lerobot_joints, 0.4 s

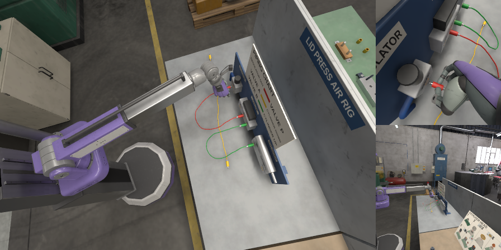R joints -3 88 298 -13 -73 122, 920 16 79, 50 37 -78, -20 -83 -52, 0, tips 17 37 105, 21 58 104, 7 32 70, -8 29 63, -17 31 55. Torso joints 691. Base. Camera 628 -396 980, 0 34 -94, 88 -44 -16
{"j1.pos": -2.8, "j2.pos": 88.4, "j3.pos": 298.5, "j4.pos": -12.9, "j5.pos": -72.7, "j6.pos": 122.0, "grip.pos": 0, "thumb_x.pos": 16.5, "thumb_y.pos": 36.7, "thumb_z.pos": 104.6, "index_x.pos": 20.6, "index_y.pos": 57.5, "index_z.pos": 103.6, "middle_x.pos": 7.3, "middle_y.pos": 32.1, "middle_z.pos": 69.7, "ring_x.pos": -7.8, "ring_y.pos": 28.6, "ring_z.pos": 62.8, "little_x.pos": -17.0, "little_y.pos": 30.7, "little_z.pos": 55.1, "t1.pos": 691.3, "forward.pos": 0.0, "left.pos": 0.0, "turn_left.pos": 0.0}

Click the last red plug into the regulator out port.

{"j1.pos": -2.8, "j2.pos": 88.4, "j3.pos": 297.8, "j4.pos": -12.6, "j5.pos": -72.4, "j6.pos": 122.1, "grip.pos": 0, "thumb_x.pos": 19.5, "thumb_y.pos": 46.7, "thumb_z.pos": 96.6, "index_x.pos": 21.6, "index_y.pos": 47.5, "index_z.pos": 96.6, "middle_x.pos": 7.3, "middle_y.pos": 32.1, "middle_z.pos": 69.9, "ring_x.pos": -7.8, "ring_y.pos": 29.5, "ring_z.pos": 62.5, "little_x.pos": -16.1, "little_y.pos": 30.7, "little_z.pos": 56.9, "t1.pos": 691.3, "forward.pos": 0.2, "left.pos": 0.0, "turn_left.pos": 0.0}
